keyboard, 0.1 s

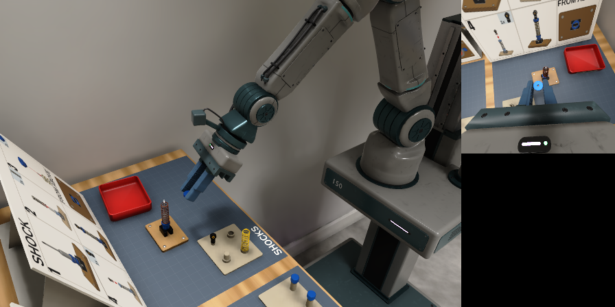R -64 541 640, -57 78 -28, -43 1 90, 19. Base. Camera 1517, 2 57 82, 100 -4 0

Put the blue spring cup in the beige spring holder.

> d20 f7 q1 x4
